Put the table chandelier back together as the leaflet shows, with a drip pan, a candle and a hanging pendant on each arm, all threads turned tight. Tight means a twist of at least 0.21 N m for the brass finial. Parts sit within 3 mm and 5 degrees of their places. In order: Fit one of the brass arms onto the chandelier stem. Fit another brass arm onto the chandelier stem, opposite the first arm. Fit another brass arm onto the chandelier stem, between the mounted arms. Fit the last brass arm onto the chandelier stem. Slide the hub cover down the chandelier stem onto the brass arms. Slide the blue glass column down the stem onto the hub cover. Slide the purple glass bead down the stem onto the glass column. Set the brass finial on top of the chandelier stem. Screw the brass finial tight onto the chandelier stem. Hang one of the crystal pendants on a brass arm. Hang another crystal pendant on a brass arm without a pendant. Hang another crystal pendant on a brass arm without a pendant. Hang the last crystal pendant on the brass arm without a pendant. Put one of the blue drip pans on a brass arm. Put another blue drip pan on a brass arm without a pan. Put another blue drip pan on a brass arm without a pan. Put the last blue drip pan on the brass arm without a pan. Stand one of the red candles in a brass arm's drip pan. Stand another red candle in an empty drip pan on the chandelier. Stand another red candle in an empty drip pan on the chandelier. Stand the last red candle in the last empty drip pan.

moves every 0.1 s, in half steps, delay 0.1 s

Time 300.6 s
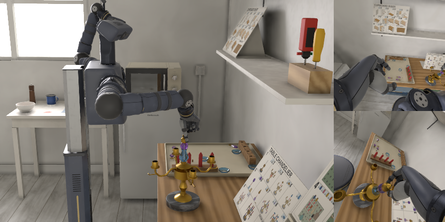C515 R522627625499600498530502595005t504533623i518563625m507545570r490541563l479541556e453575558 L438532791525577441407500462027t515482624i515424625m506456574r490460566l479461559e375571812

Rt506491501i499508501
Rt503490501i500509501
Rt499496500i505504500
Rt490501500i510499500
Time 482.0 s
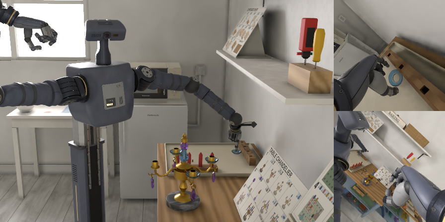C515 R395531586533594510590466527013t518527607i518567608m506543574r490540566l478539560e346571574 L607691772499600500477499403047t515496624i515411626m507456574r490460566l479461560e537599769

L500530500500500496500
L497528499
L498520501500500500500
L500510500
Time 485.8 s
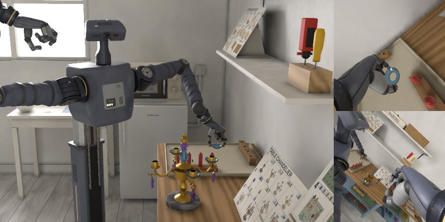C515 R395531586533594510590466527013t518527607i518567608m506543574r490540566l478539560e346571574 L569669721500600500400500504035t515488625i515420626m507456571r490459563l478461557e524576786

L445462425498558501500i500504499l501499499
L445464425498560501500t500496500
L445464425499560503500i500504500
L445462425498558501500t500497500
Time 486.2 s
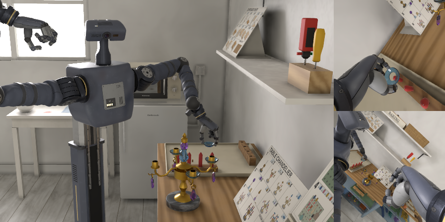C515 R395531586533594510590466527013t518527607i518567608m506543574r490540566l478539560e346571574 L556661705499600501412499548035t515488624i515420625m507456570r490459562l479460556e523573786

L445462425500558500500i500503500
L444462424500560500500l500500501
L444464424498560501500
L444464424498560501500
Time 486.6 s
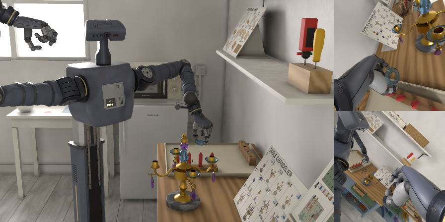C515 R395531586533594510590466527013t518527607i518567608m506543574r490540566l478539560e346571574 L542651686499600501447498585035t515488624i515420625m507456570r490459562l479460557e527578783

L445462425500560500500
L445462425500558500500
L444462424501558502500e550556433
L444462424501560502500e552554421
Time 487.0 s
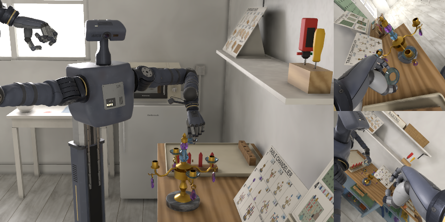C515 R395531586533594510590466527013t518527607i518567608m506543574r490540566l478539560e346571574 L531644671499600502484498599035t515488624i515420625m507456570r490459562l479460557e534587776

L444462424500560500500
L444464424500560500500
L444462424500560500500
L442462425498558501500
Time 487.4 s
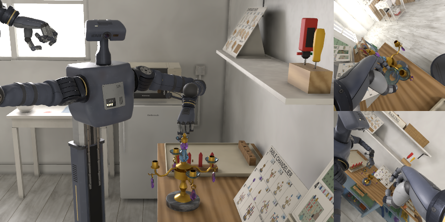C515 R395531586533594510590466527013t518527607i518567608m506543574r490540566l478539560e346571574 L519636654500600503530497595035t515488624i515420625m507456570r490459562l479460557e545599755

L443464426498558501500
L445464425500558500500
L445464425500558500500
L443466426500556500500
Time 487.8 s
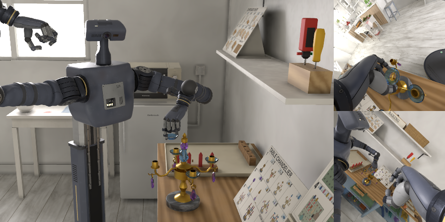C515 R395531586532594510590466527013t518527607i518567608m506543574r490540566l478539560e346571574 L506627638501600502569498573035t515488624i515420625m507456570r490459562l479460557e550604726

L447472429500554500500e486484375
L451486436500552500500
L458514445500544500500
L467540457500534500500
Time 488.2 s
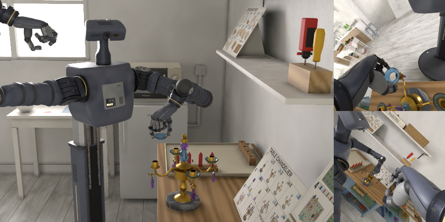C515 R395531586533594510590466527013t518527607i518567608m506543574r490540566l478539560e346571574 L495623623502600502592498539035t515488624i515420625m507456570r490459562l479460557e547601698

L478554473498522501500
L490558485498512501500
L497558495
L498554501
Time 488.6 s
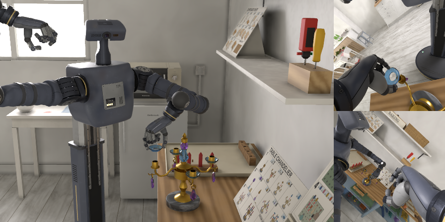C515 R395531586533594510590466527013t518527607i518567608m506543574r490540566l478539560e346571574 L491635617502600502597498525035t515488624i515420625m507456570r490459562l479460557e542607689

L500546500
L500536500
L500520500
hold
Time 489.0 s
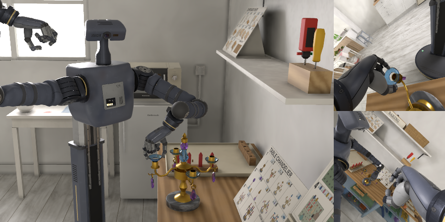C515 R395531586533594510590466527013t518527607i518567608m506543574r490540566l478539560e346571574 L491645617502600502597498525035t515488624i515420625m507456570r490459562l479460557e541612691

hold
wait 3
L500502500
L499506503501502497500
L497512504
